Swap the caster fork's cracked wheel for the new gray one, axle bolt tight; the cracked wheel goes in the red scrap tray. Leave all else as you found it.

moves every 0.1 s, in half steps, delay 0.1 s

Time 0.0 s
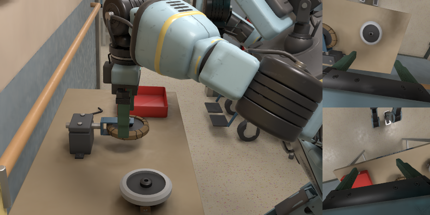C525 R542599511501600500501500400110e547557587 L489588413501600500500500400110e546549364

hold
R500494500e487518494 L500492500e492514497
R500480500e469540487 L501478502e479532496
R500462500501500502500e458544476 L500462500e471536499
R500452500e462532470 L500450500501500502500e473524507
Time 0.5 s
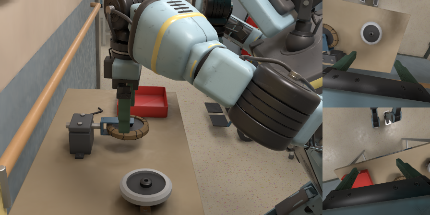C525 R542595511500600500501500400110e544561586 L489584413500600500500500400110e544552363

R500448500e469524467 L502448499e479514511
R502454499e481510473 L502456499e486492512
R500466500e496488489 L500466500499500498500e497474508
R498484501501500497500e506482500 L498484501e501474504
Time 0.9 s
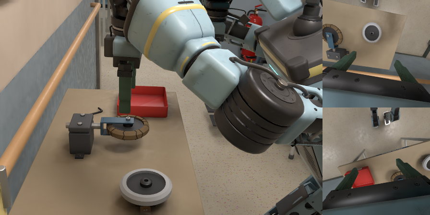C525 R542585511500600500501500400110e537566580 L489573413500600501500501400110e539554365

Re503496503 L498502501499500498500
hold
R500502500
hold
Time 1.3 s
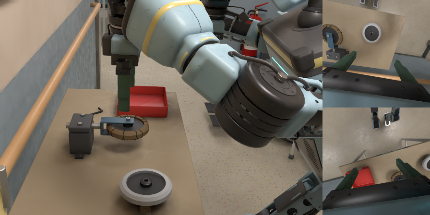C525 R542584511501600500501500400110e538564580 L489573413501600500500500400110e539552366

hold
B501498501
B506492504
B512484509
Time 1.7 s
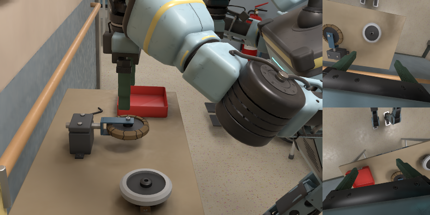C525 R542584511501600501501501400110e537564580 L489573413501600500500500400110e539552366

B517476512
B521472514
B522471515
B521472515
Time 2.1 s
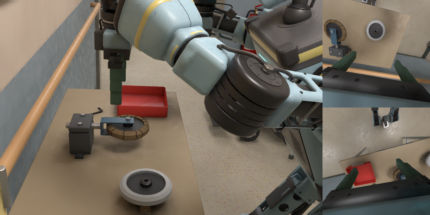C525 R532584519501600501505500400110e527564586 L483573419501600500504500400110e536552372

B517477513
B511484509
B505493504
hold
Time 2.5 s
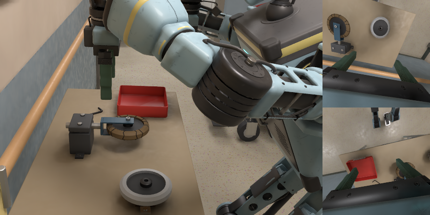C525 R524584525501600500508500400110e515564592 L478573423501600500507500400110e532551379

hold
hold
hold
hold
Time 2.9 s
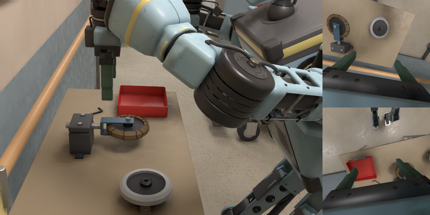C525 R524584524501600501508500400110e515564592 L479573422501600500507500400110e532551379

hold
hold
R500500496497502497460
R501498491493506492460e506492510
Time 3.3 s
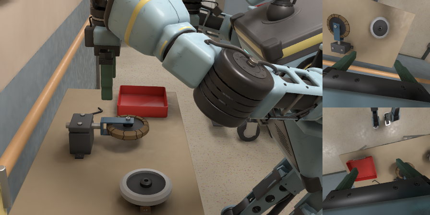C525 R524584524501600500508500400110e515564592 L479573423501600500507500400110e532551379

R502498484488510487460e511484517
R504496479484514483460e515482520
R505496474482516477460e515484522
R503494471479518476473e516486524
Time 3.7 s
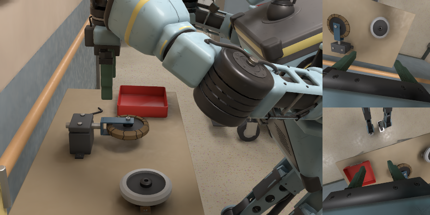C525 R525583521511599491499491400056e517562595 L479572423501600500507500400110e532551379

R503494471479518474500e511500517
R505492470480518471500e504514511
R504494468482518471500e500522504
R504494468484518470500e500522504
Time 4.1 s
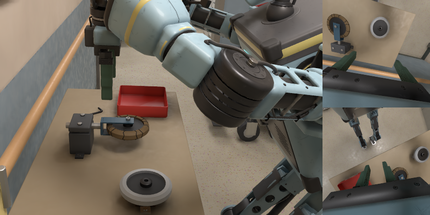C525 R526582514528592474482478404036e519561599 L478573423501600500507500400110e532552379

R504490468484516470500e499524503
R505492470483516468500e497536497
R503490471483516468500e497540497
R503492471485516467500
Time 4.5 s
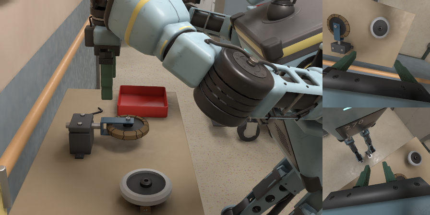C525 R527580507544579458465473410036e519567599 L478572423500600500507500400110e532551379

R503492471487514467500
R503490471487512467500
R503490471487512467500
R503490471488512466500
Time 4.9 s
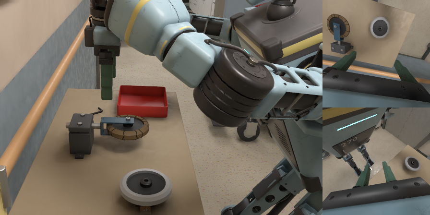C525 R527578501557562446450474418036e518574598 L478573423501600500507500400110e532551379

R500490472488512464500
R495490472490512465500
R488492475493516466500
R480496478493520466500e506522504
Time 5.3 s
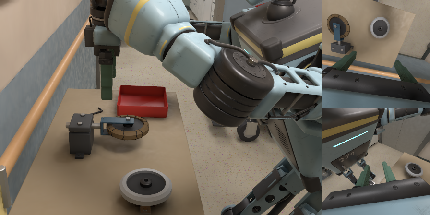C525 R527576495565541436437483425036e518581597 L478573423501600500507500400110e532551379

R473498481494522470500
R467502483497524471500
R461502483500528472500
R455506486501528471500
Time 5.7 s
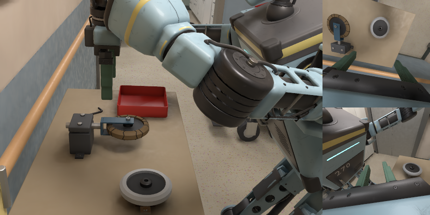C525 R520576491560525424422498437036e520586598 L478573423501600500507500400110e532552379

R454504488502528473500
R454506488500528472500
R456504488497526471500
R454506488497524471500
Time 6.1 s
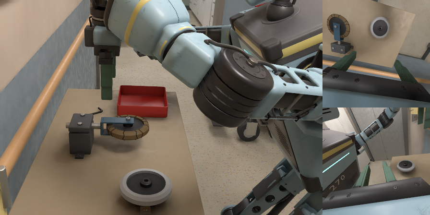C525 R511577488548513413412515454036e522589600 L478573423501600500507500400110e532552379

R454506488497524471500
R454506488496524469500
R455504490495522467500e505510502
R455504490494522468500
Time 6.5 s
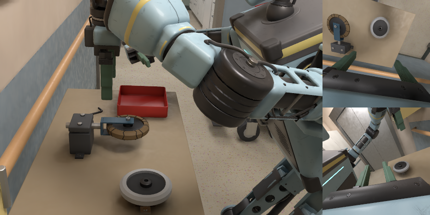C525 R501578486533502406411535469036e523593601 L478573423501600500507500400110e532552379

R455504490492522469500
R454504488492520469500
R452504489492518469500
R453504491489518468500
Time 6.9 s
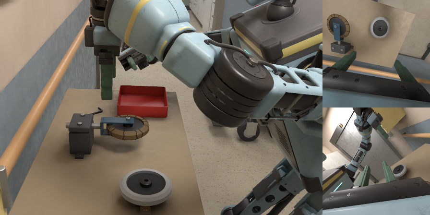C525 R491579483518490402418554480036e524596600 L478573423501600500507500400110e532552379

R456506492487518468500
R456506492487518467500
R454506493487516467500
R452506493488516466500
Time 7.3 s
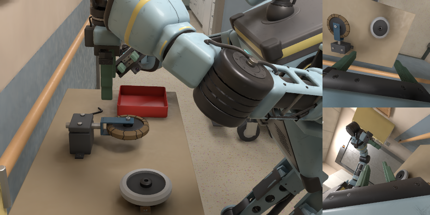C525 R481580482501479402431571484036e525602598 L478573423501600500507500400110e532552379

R452508498491516467500
R454508504495516465500
R455510507499516466500
R457510511504516466500
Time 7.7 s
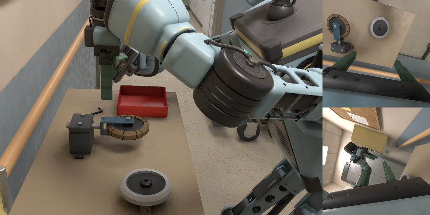C525 R471582482484475404450585486036e525606595 L478573423501600500507500400110e532552379

R458512515507516465500
R457512517507518465500
R460514518508518467500
R460514518508518467500
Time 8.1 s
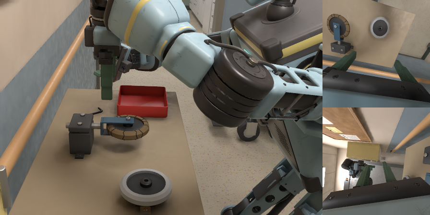C525 R462584485468486406472596495036e524599599 L478573423501600500507500400110e532551379

R460512518505518465500
R460514518504520466500
R460514518504520468500
R460512518502522469500
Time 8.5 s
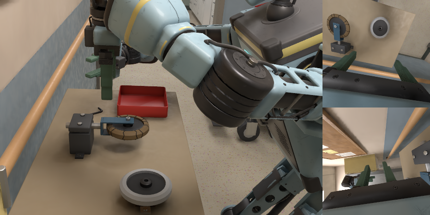C525 R453588489453499412497600501036e522588601 L478573423501600500507500400110e532552379

R461512520502522469500
R461514520500524468500
R461512520501524470500e489460489
R463514519499524470500e492464490
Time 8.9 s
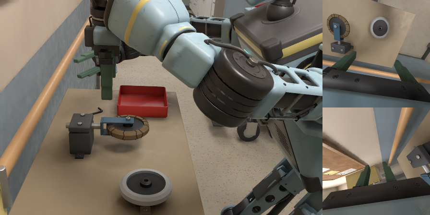C525 R445590493440512421521598500036e520577601 L478573423501600500507500400110e532551379

R463512519499526470500e490464487
R461512520498528473500e489466483
R463514519498528473500e488472481
R463512521496528474500
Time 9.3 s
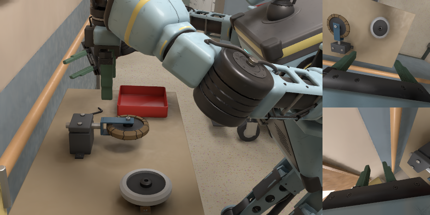C525 R436593497430525433540591493036e518570598 L478573423501600500507500400110e532551379

R466514522496528474500
R470514521496528474500
R477518522497526471500
R483522522497524471500
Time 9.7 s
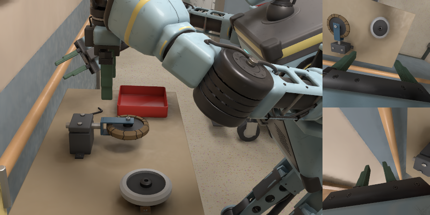C525 R429596502424538447555581480036e516565594 L478573423501600500507500400110e532551379

R490524523498520468500
R501528523499518466500
R507526523498516464500
R512530523498516464500
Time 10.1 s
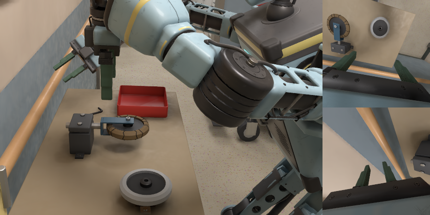C525 R428602507429556458569566470036e515560591 L478573423501600500507500400110e532551379

R512528523498516464500e499484492
R513528523500514468500e499484492
R508516514500508478500e496492491
R504506505501504491500
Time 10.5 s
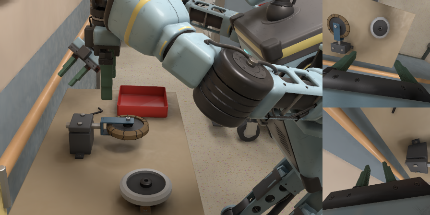C525 R431608511440571464579547461036e514557589 L478573423501600500507500400110e532552379

hold
hold
R504512511501508487500
R510524520502514473500
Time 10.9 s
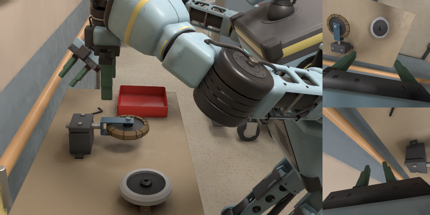C525 R431608512442573465580545460036e514557589 L478573423501600500507500400110e532551379

R513528523502518467500
R514528524504520466500
R515528526506522467500
R514528524506522467500
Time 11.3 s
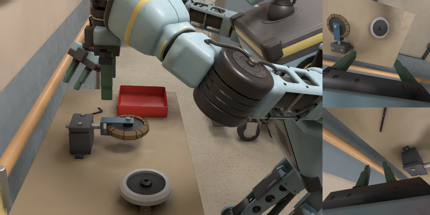C525 R434614517457586474582526449036e513557586 L478573423501600500507500400110e532551379

R516528524507522469500
R515526526509522468500
R515526526510522470500
R514526524510524472500e488498466
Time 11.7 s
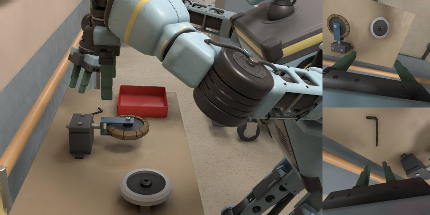C525 R437620523475596485577510437036e511558581 L478573423501600500507500400110e532551379

R516526524512524471500e489500463
R514524524513524473500
R513534523512522476500
R511544517510518481500
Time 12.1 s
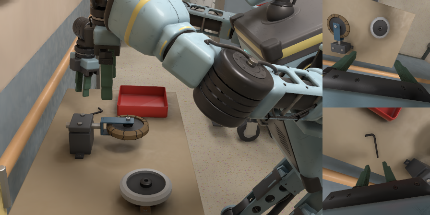C525 R441626528493600496566502425036e508559574 L479572423501600500507500400110e532552379

R506546510506510489500
R502538506
R501520502
R500506500
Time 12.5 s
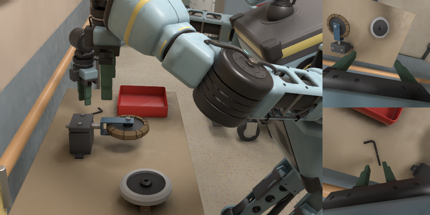C525 R442634530500600500561500421036e507565570 L478573423501600500507500400110e532552379

hold
hold
hold
R499514496
R498530490500498500500
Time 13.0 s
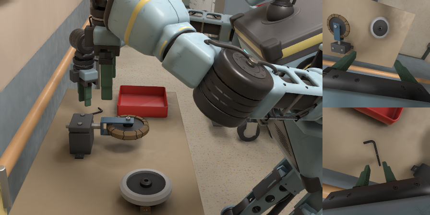C525 R442635530500600500561500421036e507565570 L478573423501600500507500400110e532552379

R498542486
R498544486
R501538491
R499528496
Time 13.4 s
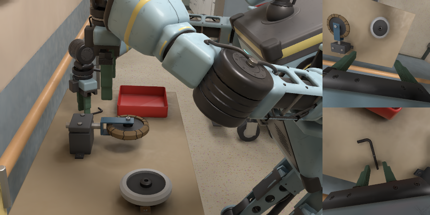C525 R442644527500600500562500422036e506570567 L478573423501600500507500400110e532552379

R499516498
R500506500500498500500
hold
hold
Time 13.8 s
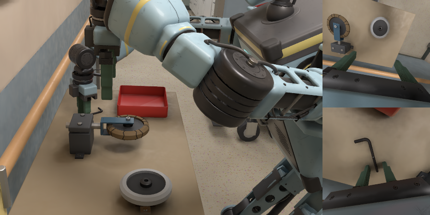C525 R442646526500600500563500422036e506572566 L478573423501600500507500400110e532552379

R500500500500500500464
hold
hold
hold
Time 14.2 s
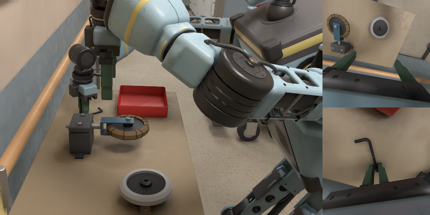C525 R442646527500600500563500422007e506572566 L478573423501600500507500400110e532552379

hold
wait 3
R500486500e499484498
R500470500
R500448500
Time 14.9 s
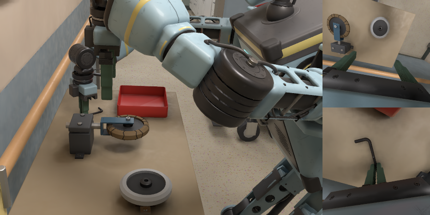C525 R442646527500600500563500422006e506571566 L478573423501600500507500400110e532552379

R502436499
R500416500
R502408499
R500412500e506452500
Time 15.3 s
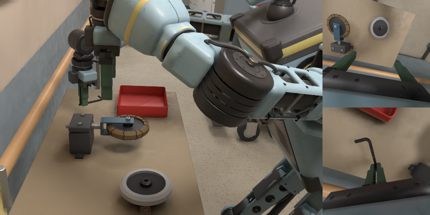C525 R442632526500600500563500422006e506564568 L478573423501600500507500400110e532551379

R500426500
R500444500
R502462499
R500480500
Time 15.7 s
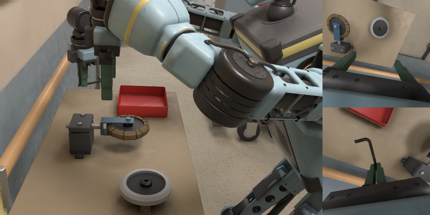C525 R442616527500600500563500422006e507556567 L479573423501600500507500400110e532552379

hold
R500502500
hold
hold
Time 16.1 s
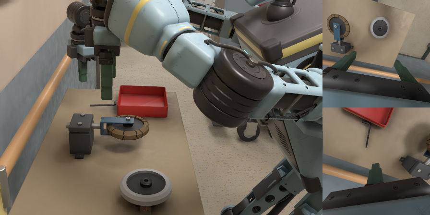C525 R442613526500600500563500422000e508555567 L478573423501600500507500400110e532552379

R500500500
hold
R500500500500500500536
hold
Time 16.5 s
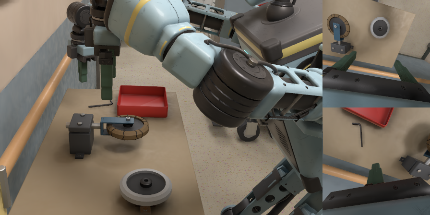C525 R442613527500600500563500422000e508555567 L478573423501600500507500400110e532552379

hold
hold
hold
hold
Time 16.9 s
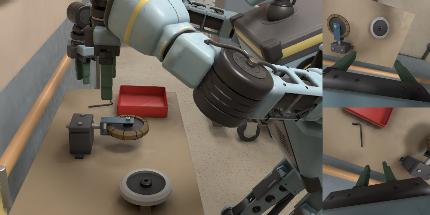C525 R442613526500600500563500422036e508555567 L478573423501600500507500400110e532552379

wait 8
R502508510500504500500
R503516524500510500500
R505526543500514500500
R506534558500520500500
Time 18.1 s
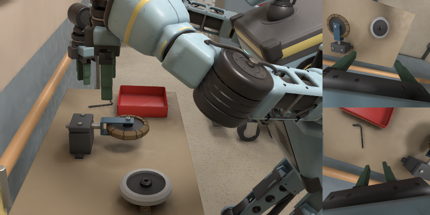C525 R442615529500600500560500420036e508555570 L478573423501600500507500400110e532552379

R507544571500526500500
R509550576500528500500e514518557
R508556562500522500500e514518544
R504556542500514500500e505520524
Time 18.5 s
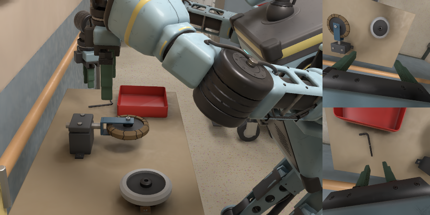C525 R444624543500600500545500411036e511559581 L478573423501600500507500400110e532552379

R502546521
R501534508500502500500
R501520502
R500506500
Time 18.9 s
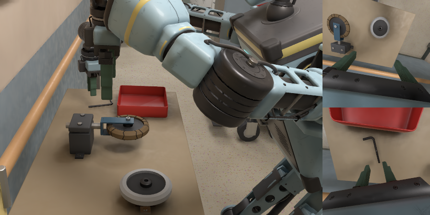C525 R444634549500600500539500408036e511563585 L478573423501600500507500400110e532552379

hold
hold
hold
R501514497
R504530494
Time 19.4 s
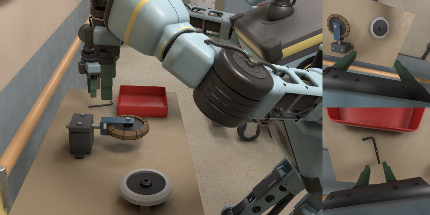C525 R444635549500600500539500408036e511563585 L478573423501600500507500400110e532552379

R505542491
R503544492500498500500
R503538497
R502528499
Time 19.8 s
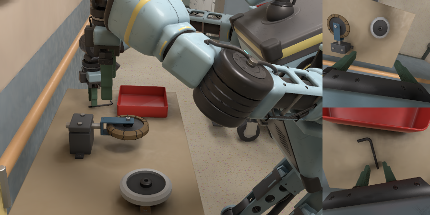C525 R445644547500600500540500408036e511568584 L478573423501600500507500400110e532552379

R500514500
hold
hold
R500502500
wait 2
R500502500500500500464
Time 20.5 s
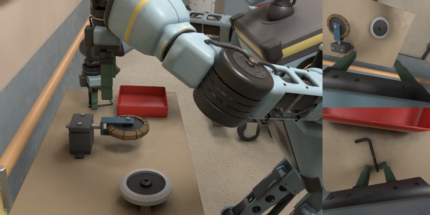C525 R445646547500600500540500408036e511570583 L479573423501600500507500400110e532552379

hold
hold
hold
hold
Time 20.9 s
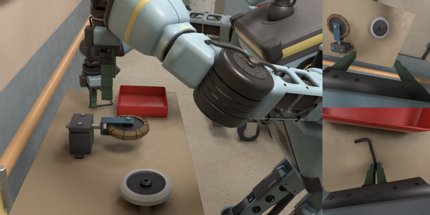C525 R446646547500600500540500408006e511570583 L479573423501600500507500400110e532552379

hold
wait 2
R500490500
R500472500
R499448498e503466503
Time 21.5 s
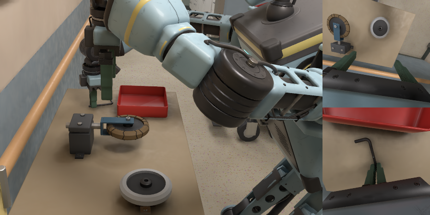C525 R446645547500600500540500408006e511569584 L478573423501600500507500400110e532552379

R502432499
R500416500
R500408500
R502414499
